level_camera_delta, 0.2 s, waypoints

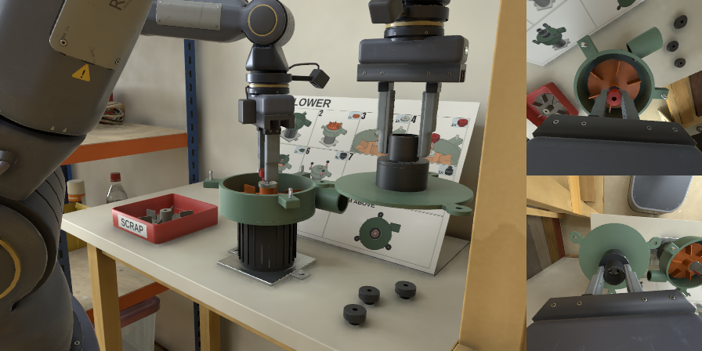R 169 77 499, 0 100 0, -85 0 53, 35. L 9 145 660, 0 100 0, 28 0 -96, 25. Base. Camera 304, 0 23 97, 100 0 0

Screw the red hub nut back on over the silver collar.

R500499500500500500490 L499501501500500500511 B500500500
